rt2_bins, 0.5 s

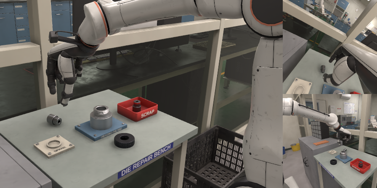R 670 -22 113, 13 10 -99, 96 -26 10, 34, tips 21 28 176, 21 105 178, 9 62 106, -14 57 94, -31 55 84. Camera -9 507 453, 54 -76 -37, -80 -59 4

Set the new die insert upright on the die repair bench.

0 146 126 100 110 149 184 191 128 128 128 128 128 128 128 128 128 128 128 128 128 128 128
